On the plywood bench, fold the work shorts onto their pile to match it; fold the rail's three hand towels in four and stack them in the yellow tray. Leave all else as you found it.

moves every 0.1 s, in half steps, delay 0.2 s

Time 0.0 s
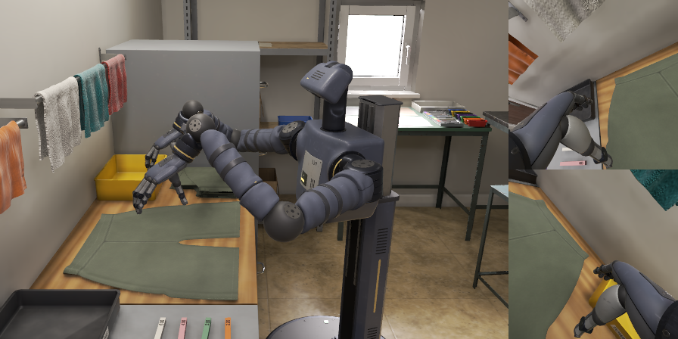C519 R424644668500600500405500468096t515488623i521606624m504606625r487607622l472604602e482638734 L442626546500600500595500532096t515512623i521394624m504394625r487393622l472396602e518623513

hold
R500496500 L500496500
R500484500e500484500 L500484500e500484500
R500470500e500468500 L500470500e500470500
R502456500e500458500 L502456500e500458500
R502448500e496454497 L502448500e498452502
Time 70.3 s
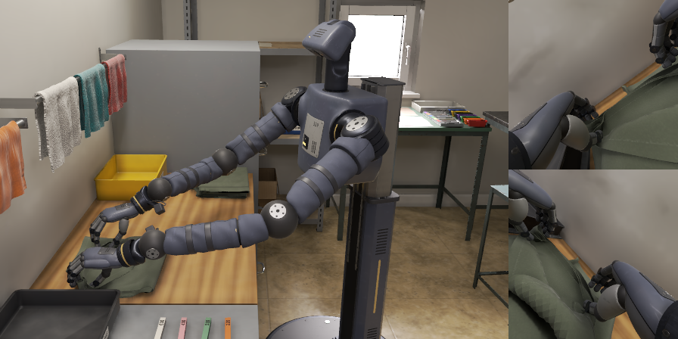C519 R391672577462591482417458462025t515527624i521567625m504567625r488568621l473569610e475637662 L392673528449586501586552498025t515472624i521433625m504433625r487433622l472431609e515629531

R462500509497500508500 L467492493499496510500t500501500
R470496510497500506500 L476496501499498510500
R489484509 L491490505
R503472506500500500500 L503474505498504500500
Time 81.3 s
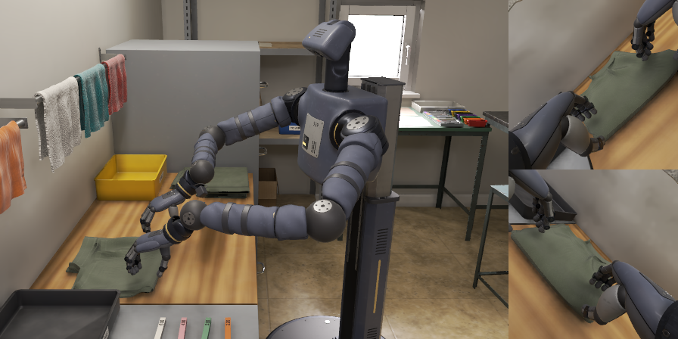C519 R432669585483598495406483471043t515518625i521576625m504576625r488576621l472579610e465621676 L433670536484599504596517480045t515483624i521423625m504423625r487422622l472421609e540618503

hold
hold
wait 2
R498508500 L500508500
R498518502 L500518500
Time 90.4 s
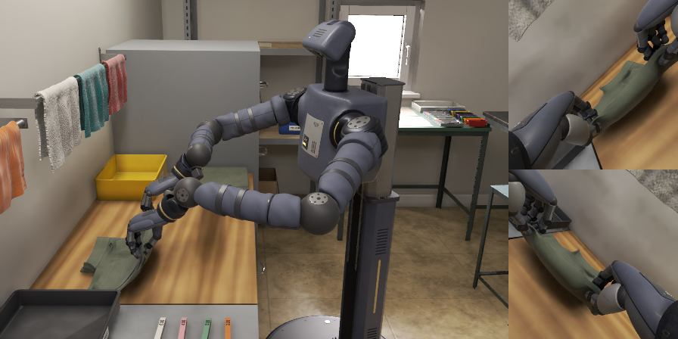C519 R429651584485599495405484472000t519543622i517561626m504556624r488550620l473555609e462613675 L430652537485599503597515481001t519459622i522441627m506444626r487451622l473450609e536612503

R498450500t501533481e493470495 L496450499e492474497
R498452500e493468495 L496452499
R498462500 L498460498
R500472500 L500472500
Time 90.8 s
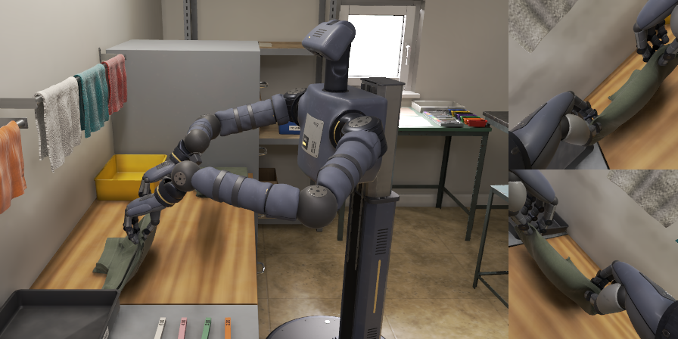C519 R429641584485599496405485472000t520543622i521561626m504557624r487550620l473554609e460607674 L429642536486599504597515481001t519459622i522441627m506444626r487451622l473450609e534607502

R500486500m501490495 L500484500
hold
R500500500
hold
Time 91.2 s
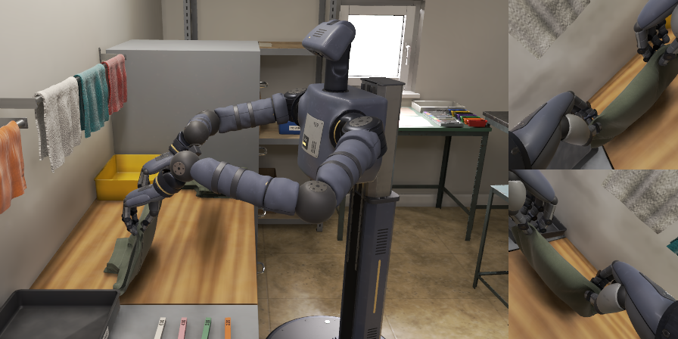C519 R429637584485599496405485472000t521544622i521561626m504557624r487550620l473554609e460605674 L429638536486599504597515481001t519459622i522441627m506444626r487451622l473450609e534606502

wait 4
R502484500 L502484500
R504468501 L502466500
R506448501498502500500 L504446499498502500500
R510438499 L508438499
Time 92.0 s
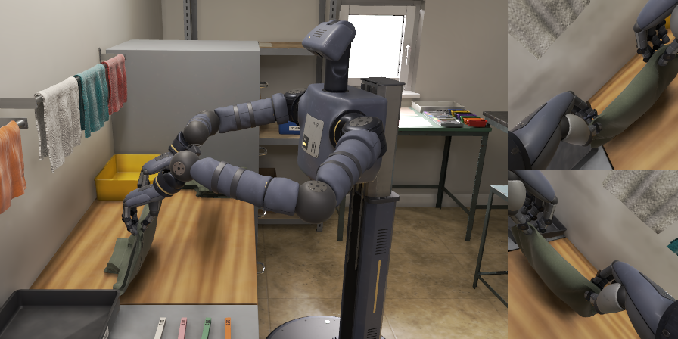C519 R429636584485599496405485472000t521544622i521561626m504557624r487550620l473554609e460604674 L429636536486599504597515481001t519459622i522441627m506444626r487451622l473450609e534604502

R514436498500502500500 L510434499500502500500
R517440496 L512438498500502500500
R519446497500502500500e498466488 L514446498500504502500
R521452497500504500500e500470488 L514454498
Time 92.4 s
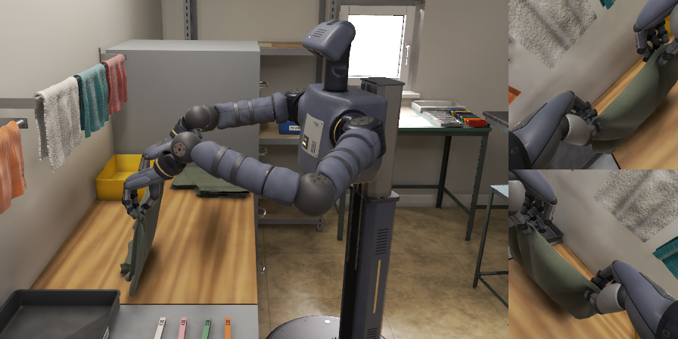C519 R431623584486599495405485473000t521544622i521561626m504557624r487550620l473554609e459598671 L431623536486599503597515479001t519459622i522441627m506444626r487451622l473450609e533599501

R525460497500506500500e500474486 L516458498500504500500
R527466496500506500500e501478482 L519464497500506500500
R533472495502508500500e501470480 L523472493500510500500
R542470492500512500500e503452478 L525470491500512500500e507494495
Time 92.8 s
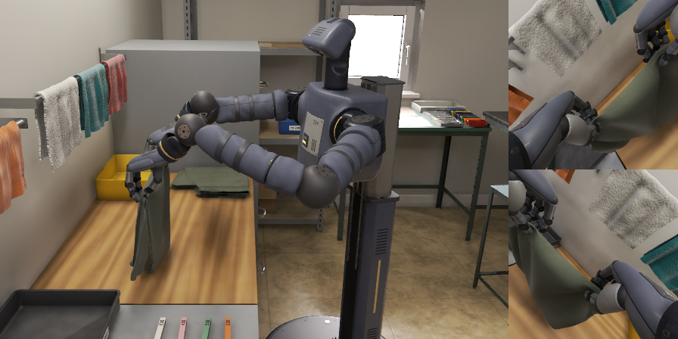C519 R435614583485599496404485476001t520543622i521561626m504557624r487550620l473554609e459593668 L434614536485599504596515476001t519459622i522441627m506444626r487451622l473450609e535596500

R552474491500514500500e505442477 L533474493500512498500e520486489
R558474490500514500500e510434473 L537478493500512500500
R560478490500512500500t501533480e512436473 L538478491500514500500
R562482489500512500500e516434470 L538484491500514500500
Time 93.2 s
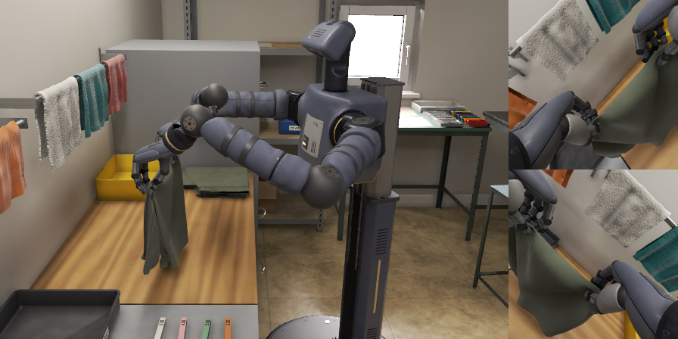C519 R445608582485599497402485484001t520543622i521561626m504557624r487550620l473554609e460581663 L440608534486599505594515469001t519459622i522441627m506444626r487451622l473450609e539594497

R560488488500512500500e521434467 L535488493500512500500
R560492488502514498500e525438465 L533492495500512498500
R558494488502516498500e528446461 L531494496500516498500
R556496488500516500500e528454459 L531496498500518500500
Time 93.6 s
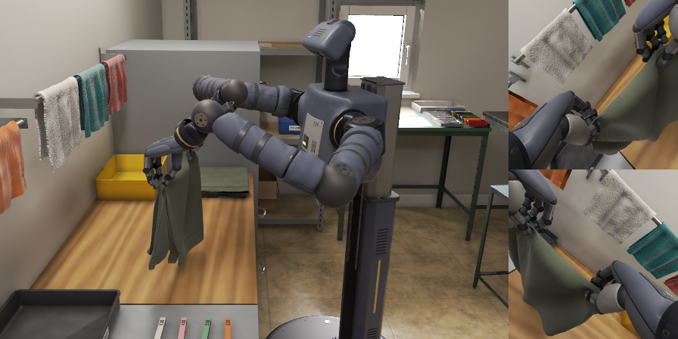C519 R456606579484599498402484492001t520543622i521561626m504557625r487550620l473554609e463571659 L447606532486599506591515461001t520459622i522441627m506444626r487451622l473450609e544594496

R554498489500518500500e530460458 L531500498500518500500
R556498490500518500500e534462456 L531500498500518500500
R556498488500518500500e536462457 L529500498500518500500
R556498488500518498500e540462457 L529496498500516500500
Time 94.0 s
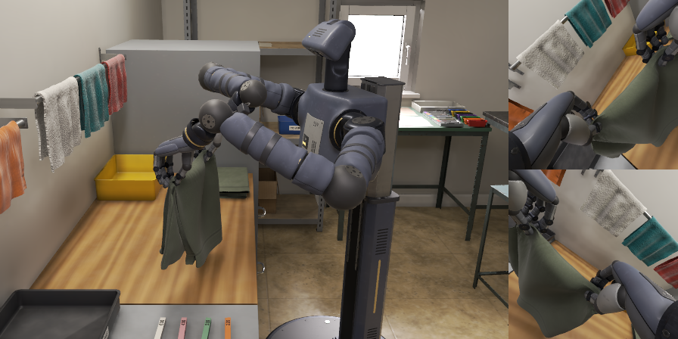C519 R469605577484599501401484506001t520543622i521561626m504557625r487550620l473554609e471559648 L454605532487599508584515448001t520459622i522441627m506444626r487451622l473450609e549594494

R556498488500518498500e542464457 L529498498500516500500
R554498487500516500500e544468460 L526500500500518498500
R546498488500514500500e539474467 L522498499500514498500
R533500493500510500500e530482476 L516498500500510500500
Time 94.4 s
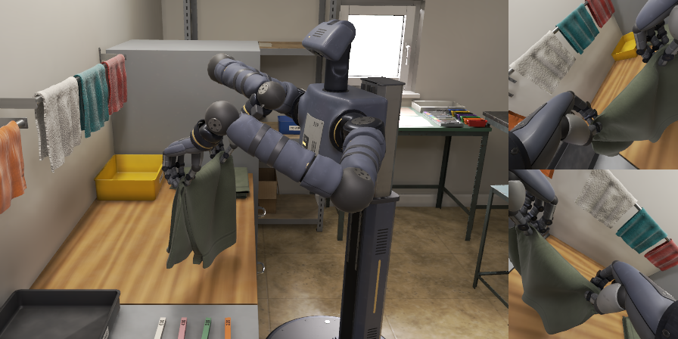C519 R480605574485599502403485517001t520543622i521561626m504557624r487550620l473554609e477553641 L459605531487599509578515440001t520459622i522441627m506444626r487451622l473450609e552595493

R516498498e516490488 L508500501500506500500
Re505496497 L502500502
hold
hold
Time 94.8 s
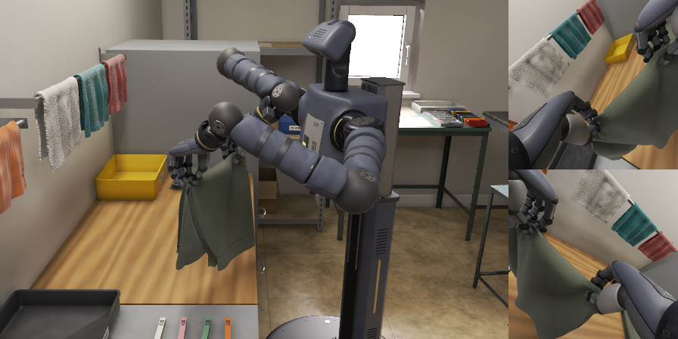C519 R487605572485599504404484524001t520543622i521561626m504557625r487550620l473554609e484548636 L463605531489599510573515433001t520458622i522441627m506445626r487451622l473450609e553595492

R500500500
hold
hold
hold
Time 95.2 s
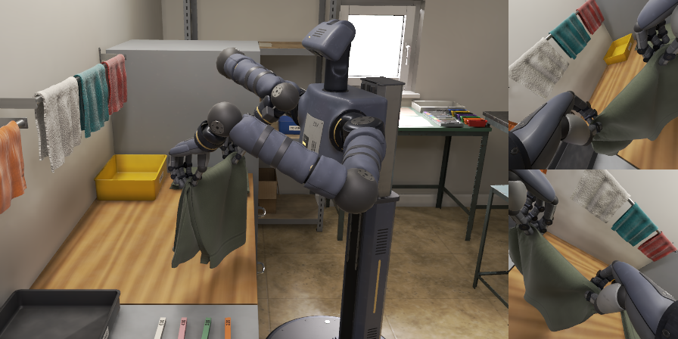C519 R487605572485599503404484524001t520543622i521561626m504557625r487550620l473554609e484548636 L463605531489599510573515433001t520458622i522441627m506445626r487451622l473450609e553595492

hold
hold
hold
hold
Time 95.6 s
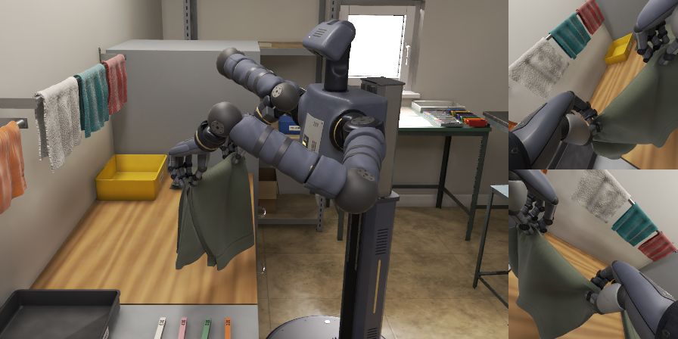C519 R487605572485599503404485524001t520543622i521561626m504557625r487550620l473554609e484548636 L463605531489599510573515433001t520458622i522441627m506445626r487451622l473450609e553595492

hold
hold
hold
hold
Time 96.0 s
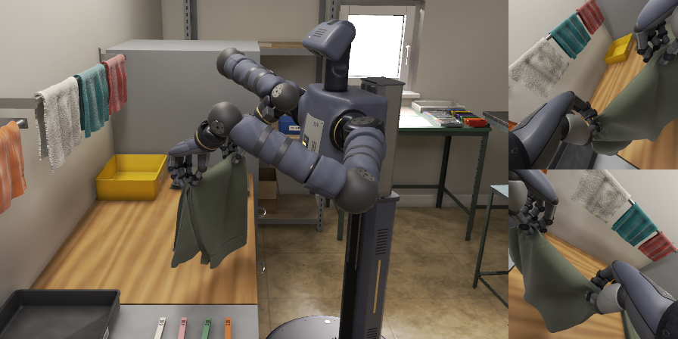C519 R487605572485599503404485524001t520543622i521561626m504557625r487550620l473554609e484548636 L463605531489599510573515433001t520458622i522441627m506445626r487451622l473450609e553595492

hold
hold
hold
hold
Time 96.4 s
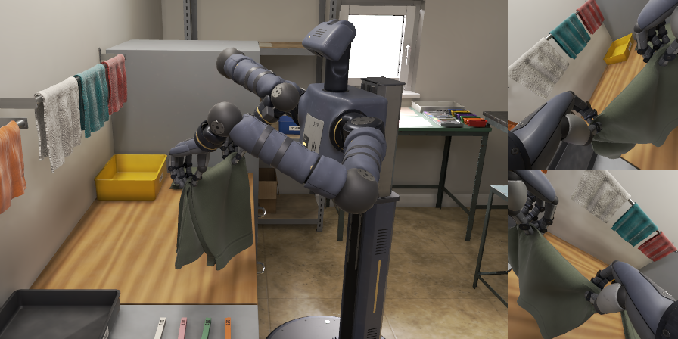C519 R487605572485599503404485524001t520543622i521561626m504557625r487550620l473554609e484548636 L463605531489599510573515433001t520458622i522441627m506445626r487451622l473450609e553595492

hold
hold
hold
hold
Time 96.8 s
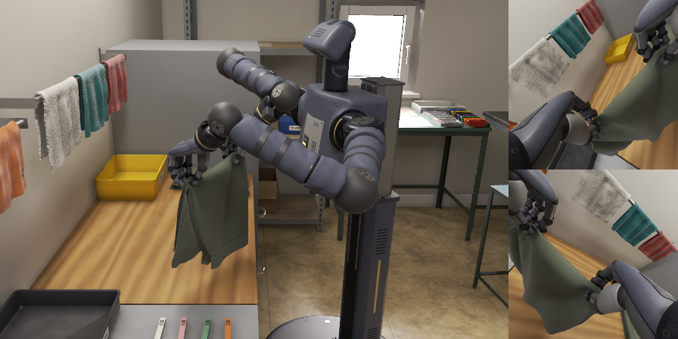C519 R487605572485599503404485524001t520543622i521561626m504557625r487550620l473554609e484548636 L463605531489599510573515433001t520458622i522441627m506445626r487451622l473450609e553595492

hold
hold
hold
hold
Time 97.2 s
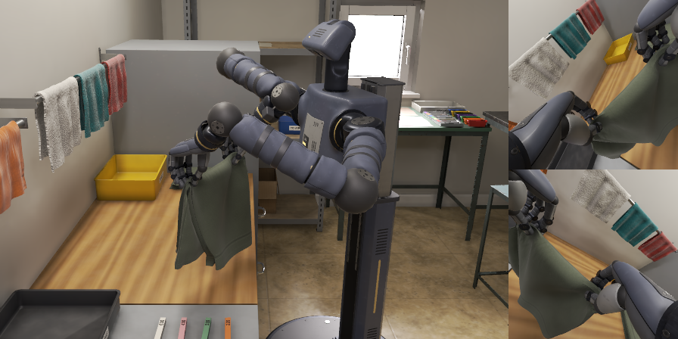C519 R487605572485599503404485524001t520543622i521561626m504557625r487550620l473554609e484548636 L463605531489599510573515433001t520458622i522441627m506445626r487451622l473450609e553595492

hold
hold
hold
hold
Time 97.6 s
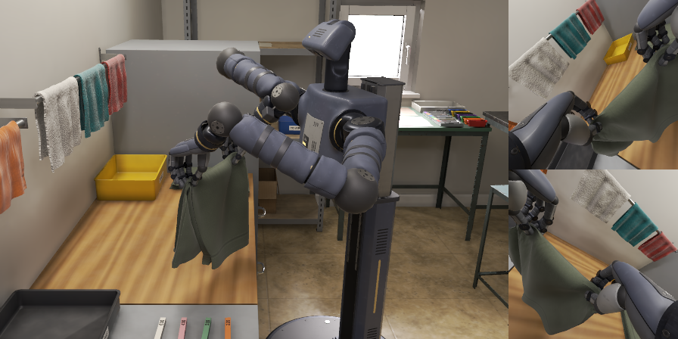C519 R487605572485599503404485524001t520543622i521561626m504557625r487550620l473554609e484548636 L463605531489599510573515433001t520458622i522441627m506445626r487451622l473450609e553595492

hold
hold
hold
hold
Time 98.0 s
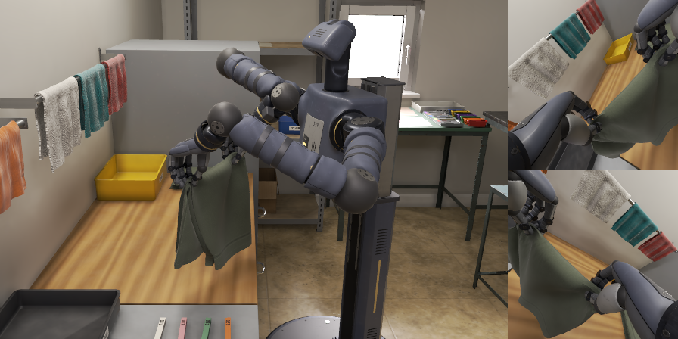C519 R487605572485599503404485524001t520543622i521561626m504557625r487550620l473554609e484548636 L463605531489599510573515433001t520458622i522441627m506445626r487451622l473450609e553595492

hold
hold
B500500499
B500500494
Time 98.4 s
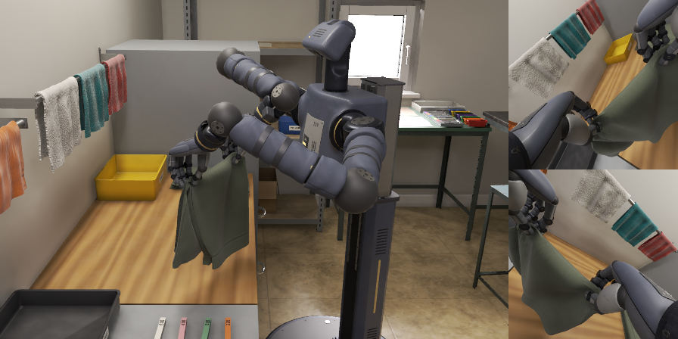C519 R487605572485599503404485524001t520543622i521561626m504557625r487550620l473554609e484548636 L463605531489599510573515433001t520458622i522441627m506445626r487451622l473450609e553595492

B500500484
B500500473
R499498504500502500500 B500500464
L497498506 B500500455
